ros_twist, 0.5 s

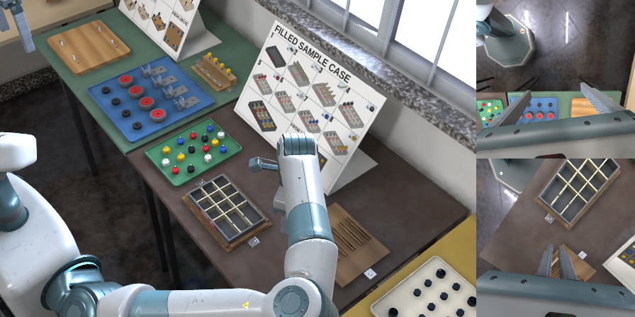R 528 -341 74, 0 1 -100, 91 41 1, 15. L 352 504 276, 0 0 -100, 0 100 0, 128. Base. Camera -54 -776 1093, 47 49 -74, 71 -70 -1

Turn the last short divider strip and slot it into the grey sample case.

right_twist: {linear: {x: 0.039, y: -0.133, z: -0.032}, angular: {x: 0.01, y: 0.00, z: -0.87}}
right_gripper: {position: 0.015}
left_twist: {linear: {x: 0.000, y: -0.001, z: 0.000}, angular: {x: 0.00, y: 0.00, z: 0.00}}
left_gripper: {position: 0.128}
cmd_vel: {linear: {x: 0.000, y: 0.000}, angular: {z: 0.000}}
